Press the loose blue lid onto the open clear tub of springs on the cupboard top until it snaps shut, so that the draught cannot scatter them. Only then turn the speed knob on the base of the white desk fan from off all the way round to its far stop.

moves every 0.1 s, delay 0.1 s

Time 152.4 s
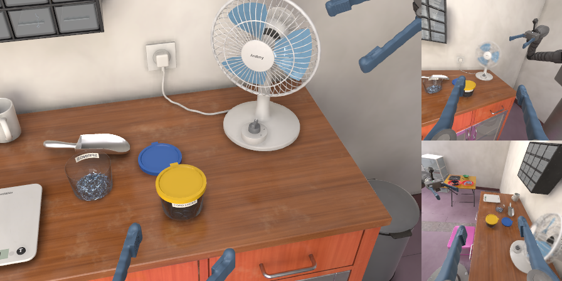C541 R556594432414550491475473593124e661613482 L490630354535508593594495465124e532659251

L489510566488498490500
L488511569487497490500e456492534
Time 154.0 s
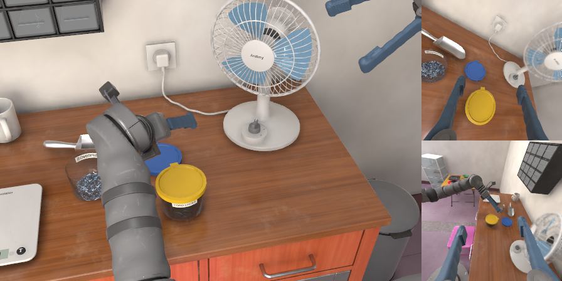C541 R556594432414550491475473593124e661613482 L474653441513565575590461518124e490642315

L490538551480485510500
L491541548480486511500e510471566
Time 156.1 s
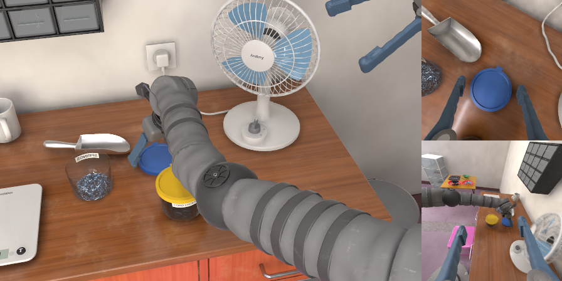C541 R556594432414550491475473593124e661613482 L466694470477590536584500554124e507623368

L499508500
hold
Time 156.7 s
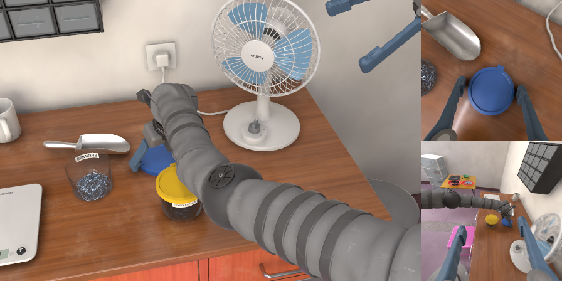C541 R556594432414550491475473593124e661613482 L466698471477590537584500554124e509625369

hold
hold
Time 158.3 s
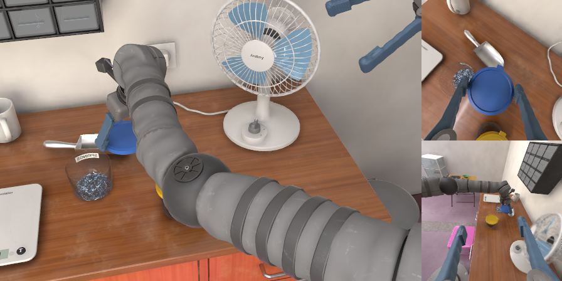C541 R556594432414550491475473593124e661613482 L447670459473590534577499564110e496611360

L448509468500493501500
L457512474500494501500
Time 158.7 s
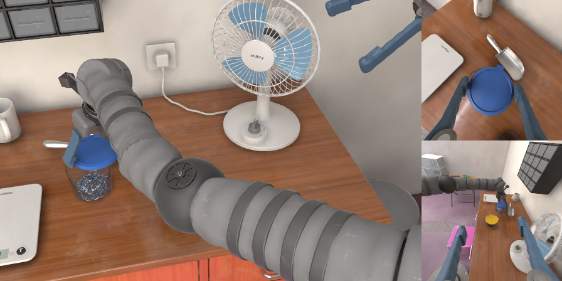C541 R556594432414550491475473593124e661613482 L431673449470590531572500570110e494611357

hold
hold
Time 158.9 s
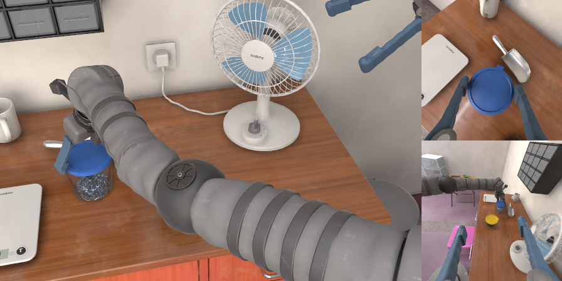C541 R556594432414550491475473593124e661613482 L428675447469590531571500571110e494611357

hold
hold
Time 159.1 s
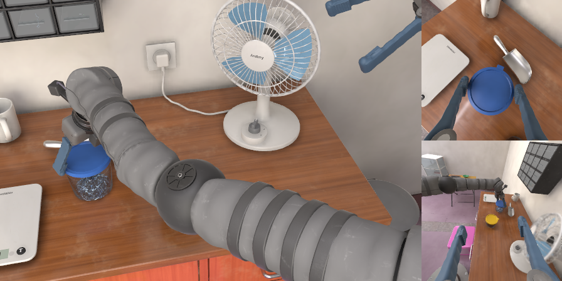C541 R556594432414550491475473593124e661613482 L427675446469590531571500571110e494611357

L500506501
L500512501
L501516501
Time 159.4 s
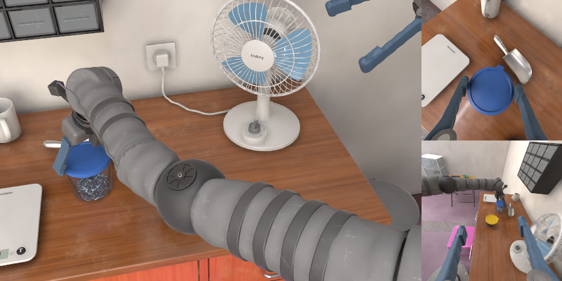C541 R556594432414550491475473593124e661613482 L427675446469590531571500571110e494612357

L500515501
L501510501
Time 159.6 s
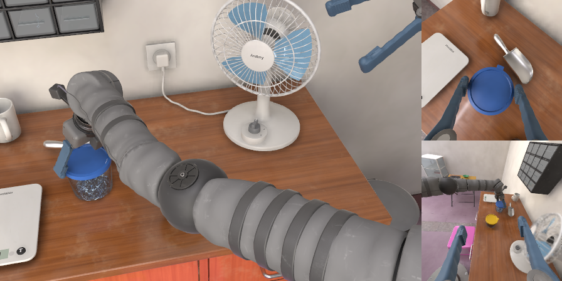C541 R556594432414550491475473593124e661613482 L427678447469590531571500571110e495613358

L500505500
hold
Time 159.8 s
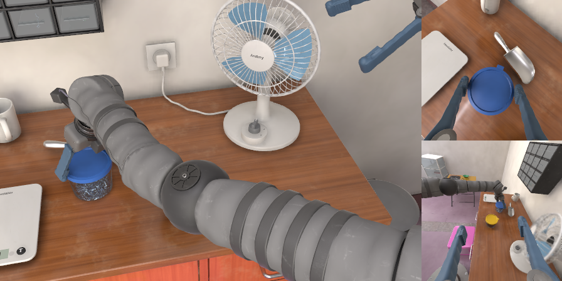C541 R556594432414550491475473593124e661613482 L427680447469590531571500571110e496613359

hold
hold
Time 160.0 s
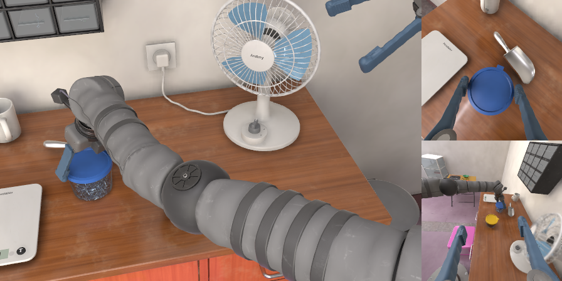C541 R556594432414550491475473593124e661613482 L427680447469590531571500571110e496614359

hold
L500505500
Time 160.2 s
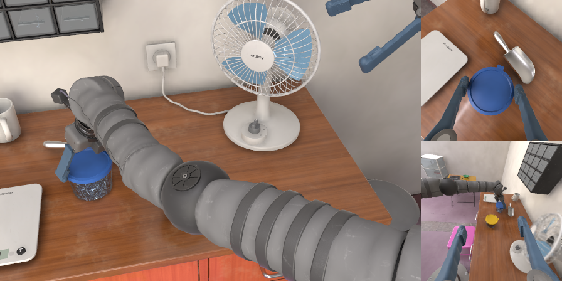C541 R556594432414550491475473593124e661613482 L427680447469590531571500571110e496614359

L500509499
L501512499
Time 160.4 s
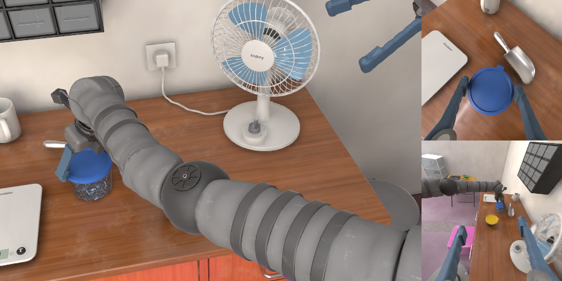C541 R557594432414550491475473593124e661613482 L427680447469590531571500571110e496614359

L501515498
L501516498
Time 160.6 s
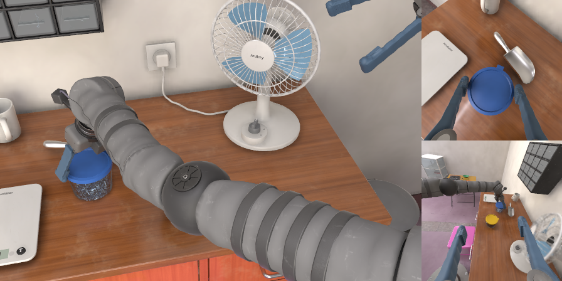C541 R557594432414550491475473593124e661613482 L427680447469590531571500571110e496614359

L501516498499499499500
hold
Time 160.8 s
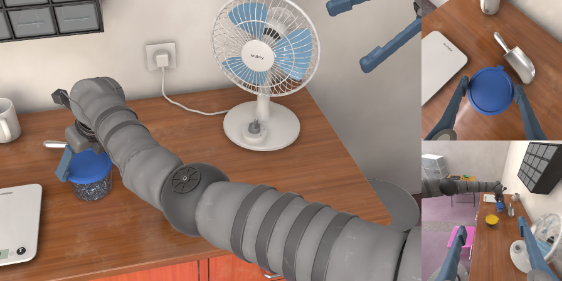C541 R557594432414550491475473593124e661613482 L427680447469589532571500571111e495614358

hold
L501508499
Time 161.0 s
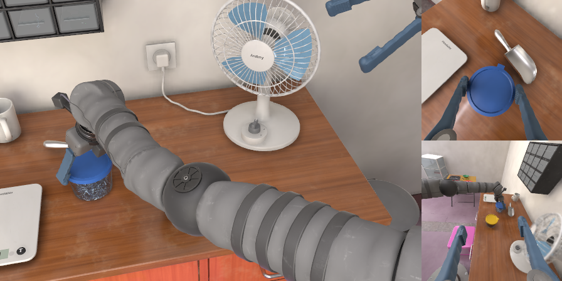C541 R557594432414550491475473593124e661613482 L427682447469590531570500571111e496615359

hold
L500506499
L500502500
L499498501
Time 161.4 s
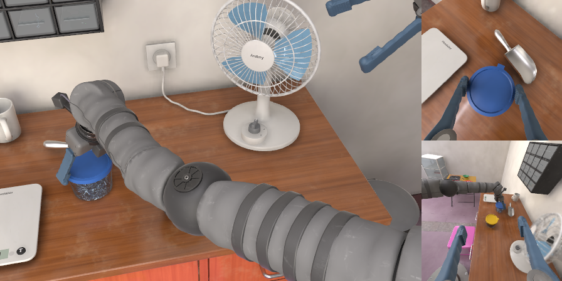C541 R557594432414550491475473593124e661613482 L427682447469590531570500571111e496615359

L499495501
L499493501
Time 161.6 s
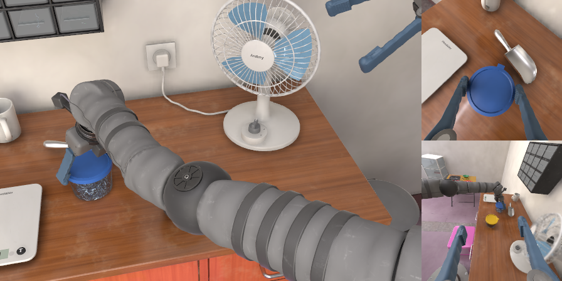C541 R556594432414550491475473593124e661613482 L427682447469590531570500571111e496614359

hold
L500496500
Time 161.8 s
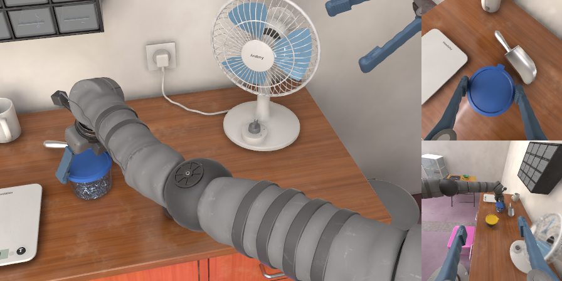C541 R556594432414550491475473593124e661613482 L427681447469590530570500571111e497614360

hold
hold
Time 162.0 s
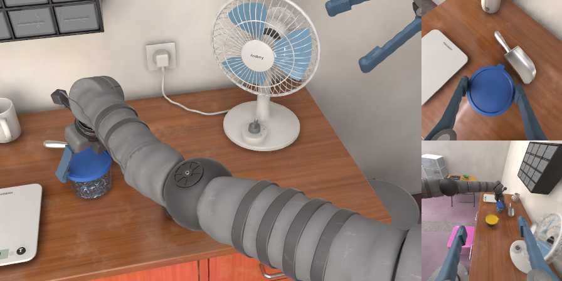C541 R556594432414550491475473593124e661613482 L427680447469590530570500571111e496613360

hold
R493515504504498498460 L500503500
R485530507508496496460 L500507500
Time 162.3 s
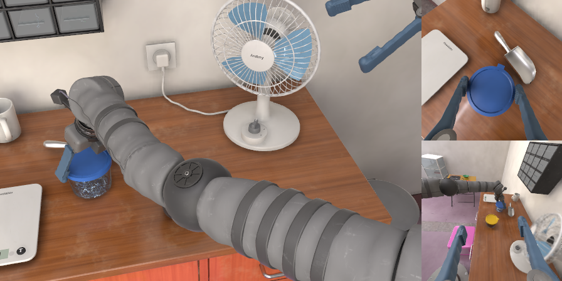C541 R556594432414550491475473593124e661613482 L427680447469590530570500571111e496613360

R477548511512492495460
R474558513514490496500 L500505500500500500513
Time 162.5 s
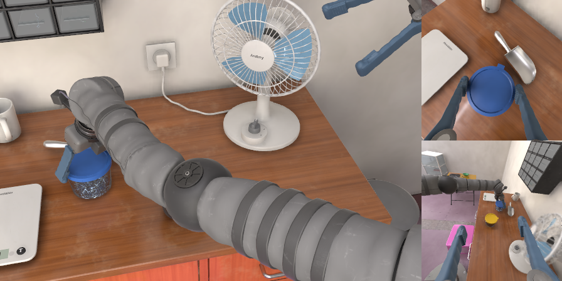C541 R555597433415551491473470592124e661614481 L427681447469590530570500571111e496614360

R473564515515488499500
R474567515514487503460
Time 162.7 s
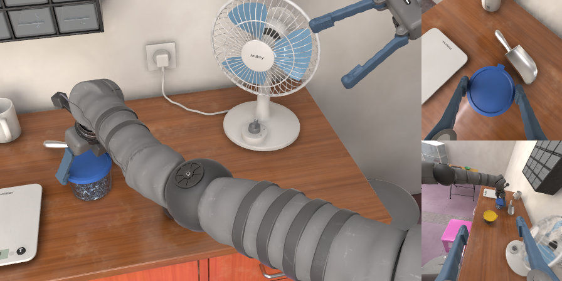C541 R550606435417554491467464587106e661617481 L427682447469590530570500571111e497614360

R476569515513487508463
R479569515510487513500
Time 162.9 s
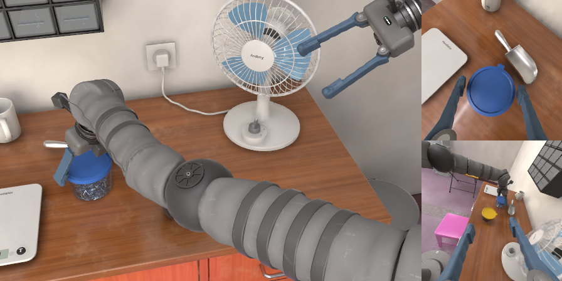C541 R546616437417555489461457582084e663623479 L427682447469590530570500571124e497614360

R482569515506488518500
R486567515502491521500
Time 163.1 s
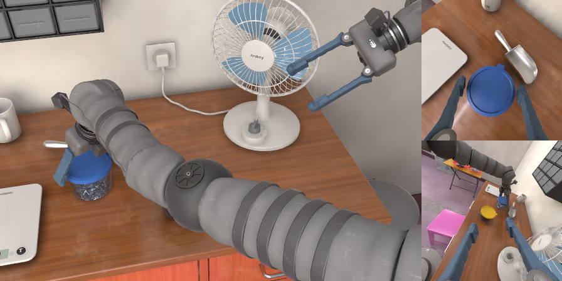C541 R542628439415551486458450576055e668630476 L427682447469590530570500571124e497614360

R491562516496495523500
R496556516491499523500 L501497500
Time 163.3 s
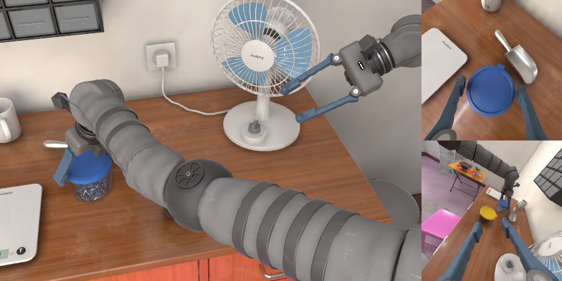C541 R539639441411542480458444572048e675638471 L427682447469590530570500571124e497614360

R500549518487504521500 L502485499
R502543520484507518500e518536465 L504470497
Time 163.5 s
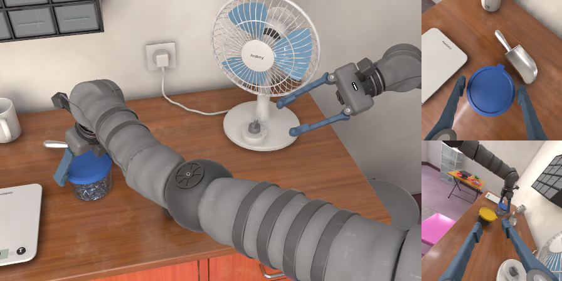C541 R538648443407529477463442573048e680644465 L427682447469590530570500571124e497614360

R503536522483510514500 L511460488e475493464
R503531522482511511500 L519457479
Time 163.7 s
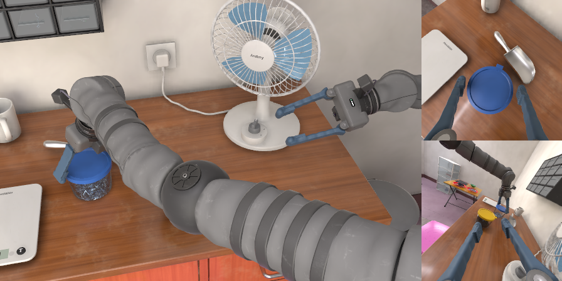C541 R538655446404517477471446579048e684648461 L428679447469590530570500571124e495613358

R503527522481513509500 L530462468
R503526522480514508500 L538468459
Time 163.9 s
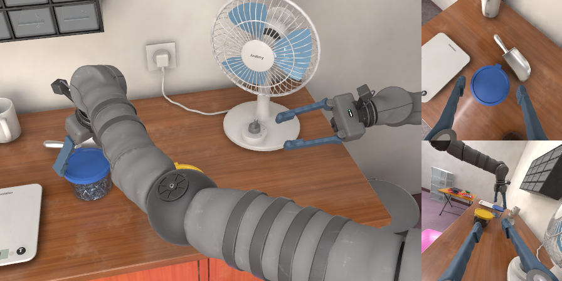C541 R539661450402509481479452585048e685656453 L430672444469590531570500571124e490612351

R503525524480515506500 L545475453
R503524526480516504500 L548478450
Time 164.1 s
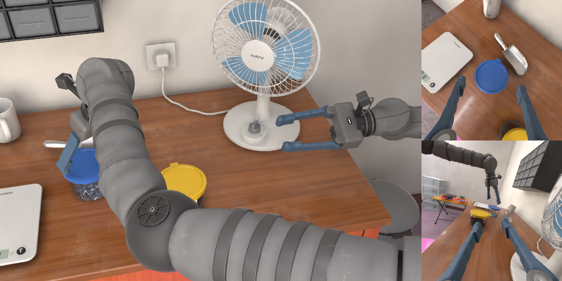C541 R539665453401503487487461591048e685664445 L435666439468590531570500571124e485611340

R502522528481518503500 L545481454
R500521530482519502500 L539484461
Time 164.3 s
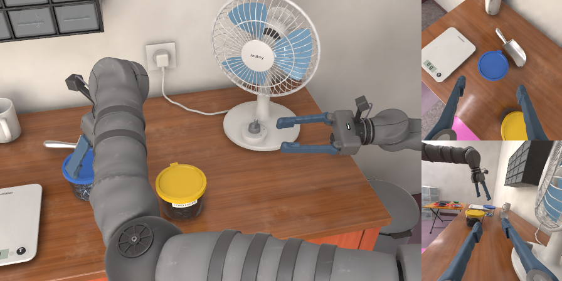C541 R539669457400499496496472596048e685669437 L443662431468589531570500571124e481610329

R498520532483520500500 L527489473
R496519535485521499500 L515494485
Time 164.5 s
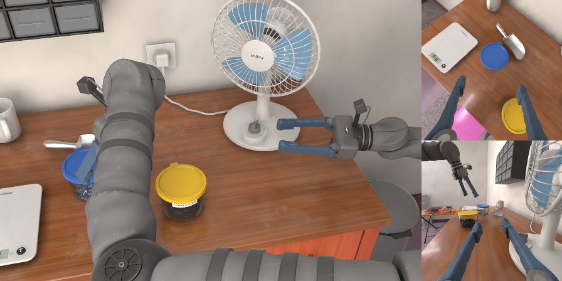C541 R540672462400498506506482598048e684671433 L450659424468589531570500571124e479609321

R494519538487522497500 L506498494
R493520541489523496500
